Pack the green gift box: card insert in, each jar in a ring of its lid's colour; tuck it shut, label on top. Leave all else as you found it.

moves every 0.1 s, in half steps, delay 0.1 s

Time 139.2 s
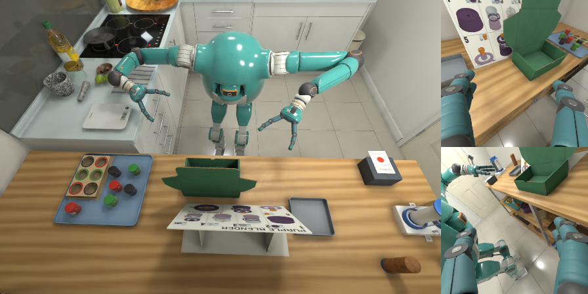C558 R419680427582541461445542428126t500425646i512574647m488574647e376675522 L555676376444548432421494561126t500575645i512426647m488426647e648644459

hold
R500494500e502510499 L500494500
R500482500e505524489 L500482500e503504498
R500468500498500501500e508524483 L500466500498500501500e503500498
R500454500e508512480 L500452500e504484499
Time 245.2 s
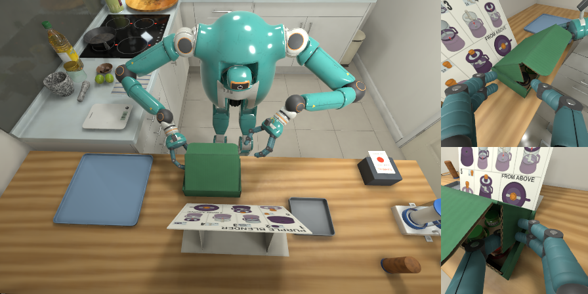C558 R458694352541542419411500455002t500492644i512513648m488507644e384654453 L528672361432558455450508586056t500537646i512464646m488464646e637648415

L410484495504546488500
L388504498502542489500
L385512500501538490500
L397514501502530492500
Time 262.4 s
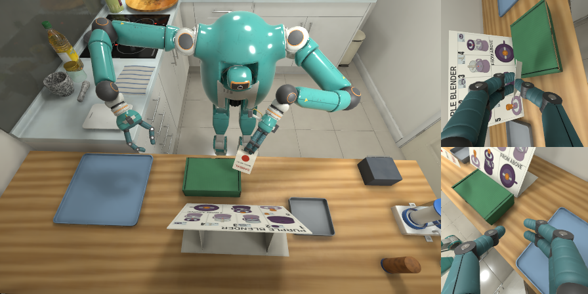C558 R422666361545575451426500432030t500476645i512523647m488523646e379608461 L520665354452569446517567572000t500507644i512494646m488494646e618647399

L398556503455472497500
L409564501449480503500e391566503
L418564500448488506500e412562516
L437554499457494505500e436552519
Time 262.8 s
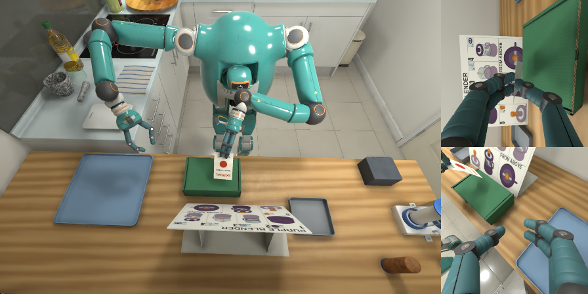C558 R422666361545575451426500432030t500476645i512523647m488523646e379608461 L497675355469549419505586550000t500507644i512495646m488494646e589658392

L456544498468498502500e456540517
L477524498482500502500e476522511
L493508500494500502500
hold
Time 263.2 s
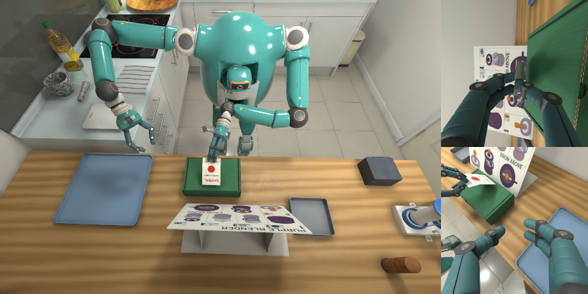C558 R422666361545575451426500432030t500476645i512523647m488523646e379608461 L487683354471527408501596528000t500507644i512495646m488494646e578667395

hold
hold
hold
L502514499509498499500
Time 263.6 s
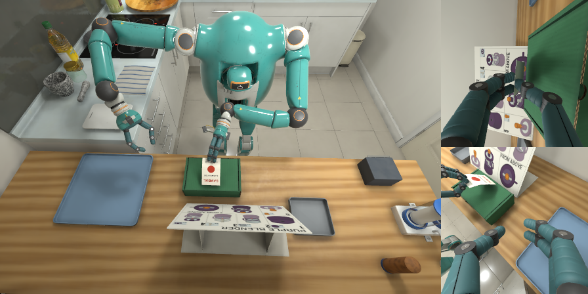C558 R422666361545575451426500432030t500476645i512523647m488523646e379607461 L487683354471527408501596527000t500507644i512495646m488494646e578667396

L500526500519498499500
L499524503524498500500
L501516504529500500500
L501512504532500498500e501490494
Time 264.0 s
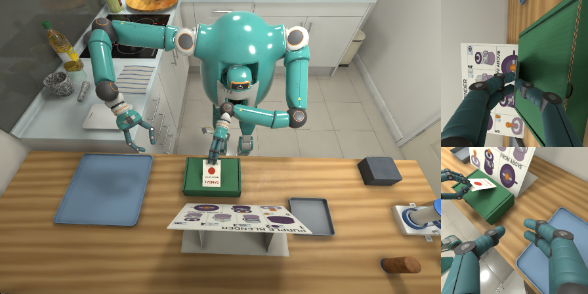C558 R422666361545575451426500432030t500476645i512523647m488523646e379608461 L487688355472540413501591541000t500507644i512495646m488494646e578668396

L502512503535500498500e497486492
L499510503535500498500
L499512503535500498500
L499510503534500501500
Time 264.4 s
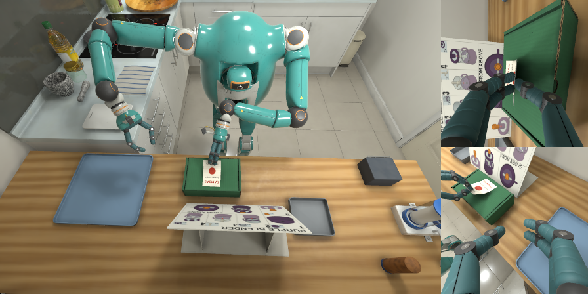C558 R422666361545575451426500432030t500476645i512523647m488523646e379608461 L487691356472561426502578563000t500507644i512495646m488494646e577666395

L501508502533500499500i500510496m500508497
L501506502531500499500
L500506500526500499500
L500504500514500500500
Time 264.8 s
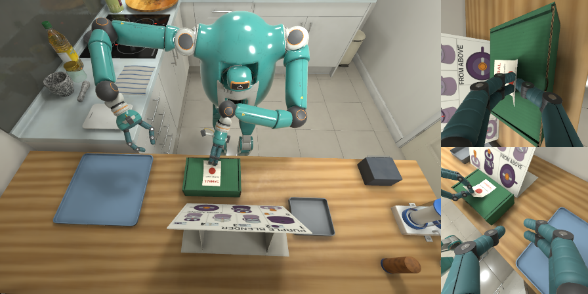C558 R422666361545575451426500432030t500476645i512523647m488523646e379608461 L487693356473577442502561580000t500508645i512495646m488494646e576665395

hold
hold
L499498496516500499500t500492497i500506497m500507497
L501498490533500499500t500497499i500502499m500502499
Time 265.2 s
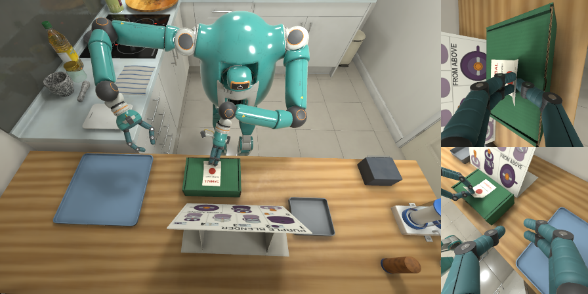C558 R422666361545575451426500432030t500476645i512523647m488523646e379608461 L487694356473580446503556583000t500508645i512495646m488494647e576665395

L501498487540498499500t500501500i500499500m500499500e482474488
L501500487542498498500t500502500i500498500m500498500
L500502486540500499500t500503500i500497500m500497500
L499506488540500499500t500504500i500495500m500495500
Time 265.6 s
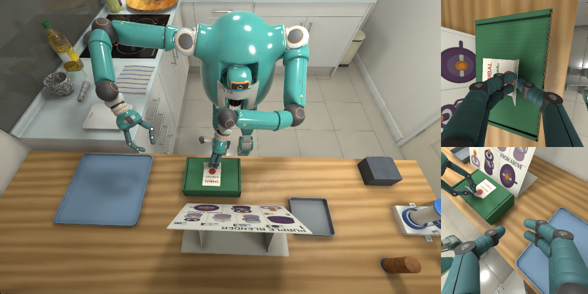C558 R422666361545575451426500432030t500476645i512523647m488523646e379608461 L487694354474593473502529596000t500510645i512494646m488492647e572660392

L499508488540500499500t500514500i500487500m500488500
L500512486540500499500t500515500
L499514488539500500500t500514500
L499514491535500498500t500508500i500496501
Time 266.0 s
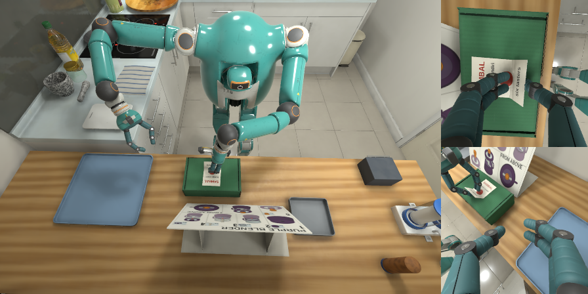C558 R423666361545575451426500432030t500476645i512523647m488523646e379608461 L487696353474597503503498600023t500523645i512483646m488482647e565656391

L499508496522498500500
L500506500507498500500t500503500m500500501
Lt500495499i500504498m500504499
Lt500489498i500508497m500507498
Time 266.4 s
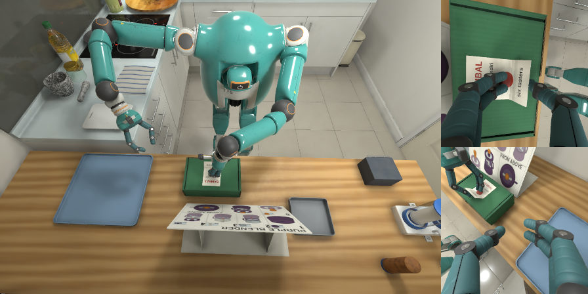C558 R423666361545575451426500432030t500476645i512523647m488523646e379608461 L487696352474595515502485599030t500527645i512480647m488482646e559652391

L499504503t500487497i500509497m500508498
L499504503496500498500t500495499i500500499m500499500
L502504506493500500500t500510501i500485502m500484502
L502504506493500500500t500519503i500476503m500475503
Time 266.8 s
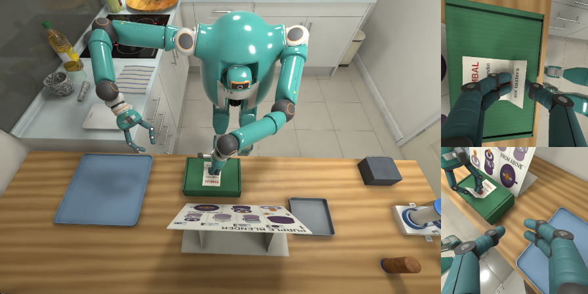C558 R422666361545575451426500432030t500476645i512523647m488523646e379608461 L487697353475596515503486599016t500519643i512486644m488486645e559652391

L500502507t500520502i500479502m500477502
L499500510497500499500t500519501m500475502
L501502512497500499500t500516500m500476502
L502506506497498499500t500504500m500479501
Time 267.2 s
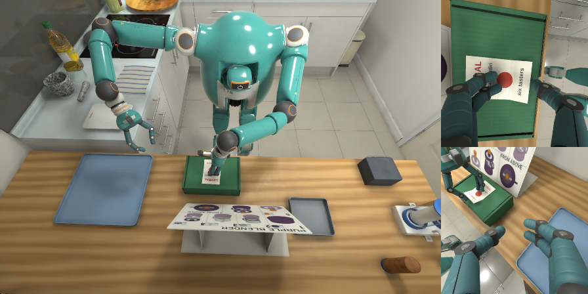C558 R423666361545575451426500432030t500476645i512523647m488523646e379608461 L486696355474596511503489599057t500540645i512463647m488468645e561654391

L502506503497498499500t500498500m500484501
L504506502t500496500m500486501
L503506505499500498500t500497500
L503508505499500498500m500491501
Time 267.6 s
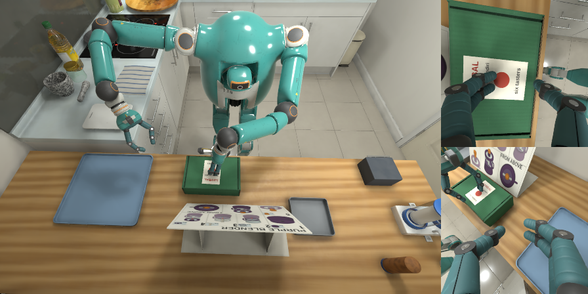C558 R422666361545575451426500432030t500476645i512523647m488523646e379608461 L486696356474596509502491600063t500540645i512462647m488458646e562656392

L502506503m500493501
L501500504500500500500m500495501
L497494509m500497501
L493492526m500500501
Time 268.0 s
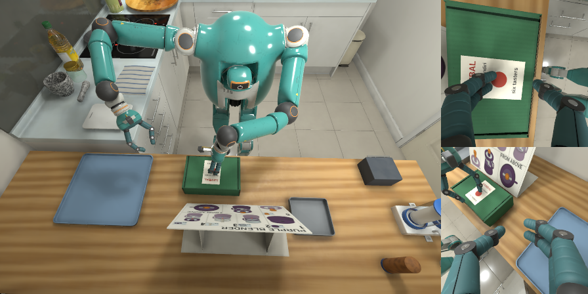C558 R422666361545575451426500432030t500476645i512523647m488523646e379608461 L486696358474596509502492600065t500540645i512462647m488453647e563656392

L493492543m500506500
L493500543m500508500
L493508533m500507499
L496514519
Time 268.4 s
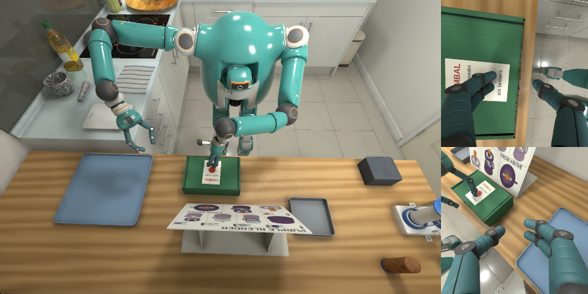C558 R422666361545575451426500432030t500476645i512523647m488523646e379607461 L485695366474596508502492600062t500539645i512462647m488458647e564659393

L498516508
L498510501m500501500
Lm500502501
L499498498
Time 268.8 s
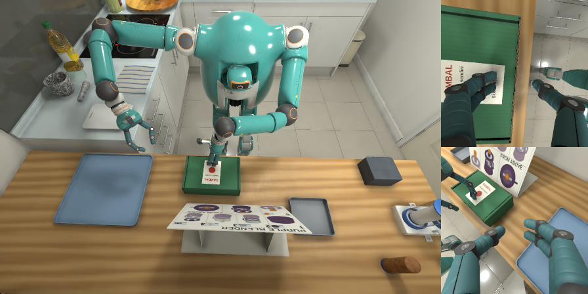C558 R423666361545575451426500432030t500476645i512523647m488523646e379608461 L485696367474596508502493600061t500539645i512462647m488461646e565661394

L499490491
L499486467m500502501
L498484443
L498490429m500500499
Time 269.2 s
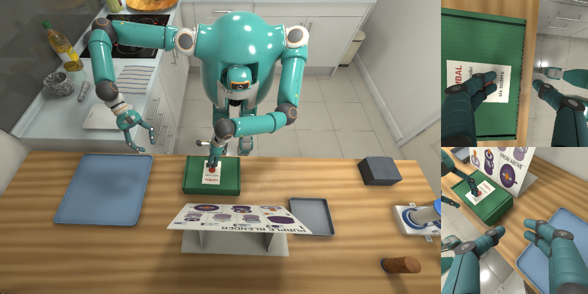C558 R422666361545575451426500432030t500476645i512523647m488523646e379608461 L484694362474596509502492600060t500539645i512462647m488462647e563659393

L499498423m500499499
L500506435
L500512454
L501516473
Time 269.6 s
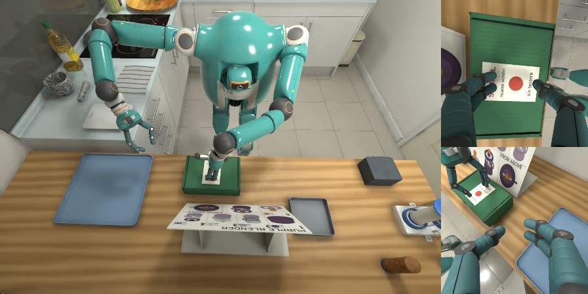C558 R422666361545575451426500432030t500476645i512523647m488523646e379608461 L484694348474596509503491600060t500539645i512462647m488462646e556650391

L499514488
L499510496
L500504500m500499501
L501486502
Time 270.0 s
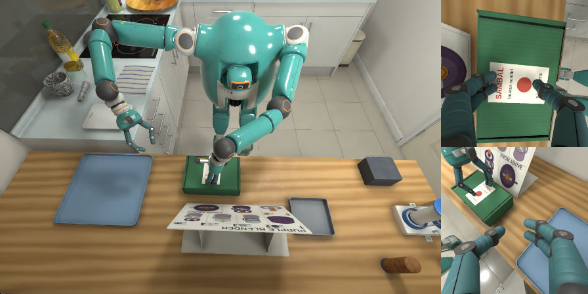C558 R423666361545575451426500432030t500476645i512523647m488523646e379608461 L484696345474596508503492600060t500539645i512462647m488464646e554648391

L503466508
L508452519
L515448533e537498490
L525444551
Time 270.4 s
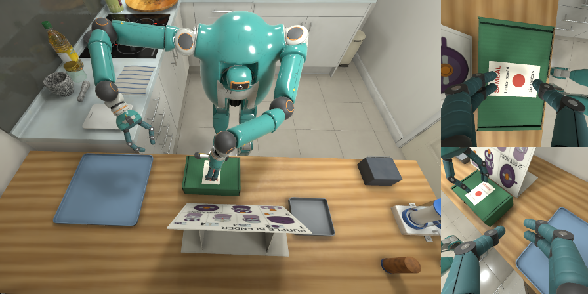C558 R422666361545575451426500432030t500476645i512523647m488523646e379608461 L485689348474596508502492600060t500539645i512462647m488462647e556647390

L532440565
L534440569e560492489
L531442564e561466483
L525456551e550460485
